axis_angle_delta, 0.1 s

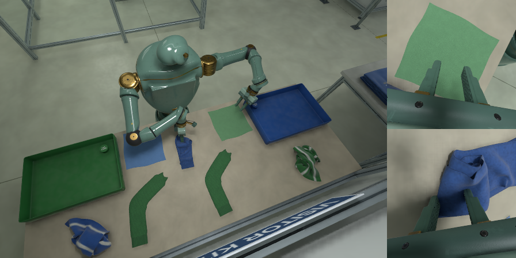R 392 -31 22, 30 -8 -95, 92 -23 31, 42. L 362 375 155, 11 -42 -90, -97 -25 0, 36. Base. Camera 858 -163 1094, -42 19 -89, 34 94 4

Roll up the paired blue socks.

right position: 0.1 -0.1 -0.2; rotation: -0.32 0.95 0.00 0.5; gripper: 3.7
left position: 0.0 0.0 0.0
base: 0.0 0.0 0.0
